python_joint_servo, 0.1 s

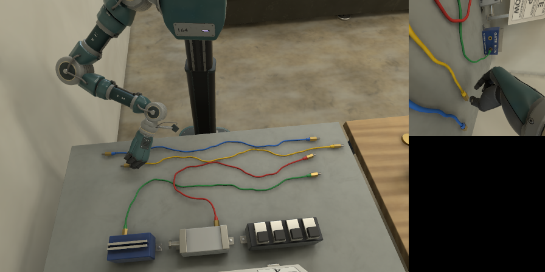R joints 38 47 -86 116 -11 -93 52, 439 -210 46, 15 -68 -72, 98 22 0, 9, tips 15 30 124, 15 65 125, 7 43 74, -10 40 66, -22 40 59. Torso joints 843. Base. Camera 843 141 910, -53 -8 -85, -10 99 -4
arm.servo_j([0.661, 0.821, -1.506, 2.029, -0.186, -1.628, 0.899])
arm.gripper.move(0.009)
arm.move_thumb(0.015, 0.030, 0.124)
arm.move_index(0.015, 0.065, 0.125)
arm.move_middle(0.007, 0.043, 0.074)
arm.move_ring(-0.010, 0.040, 0.066)
arm.move_little(-0.022, 0.040, 0.059)
torso.move(0.843)
base.move(0.000, 0.000, 0.000)

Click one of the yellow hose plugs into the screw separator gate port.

arm.servo_j([0.643, 0.834, -1.509, 2.017, -0.200, -1.610, 0.921])
arm.gripper.move(0.010)
arm.move_index(0.015, 0.064, 0.125)
arm.move_middle(0.006, 0.043, 0.074)
arm.move_little(-0.021, 0.039, 0.059)
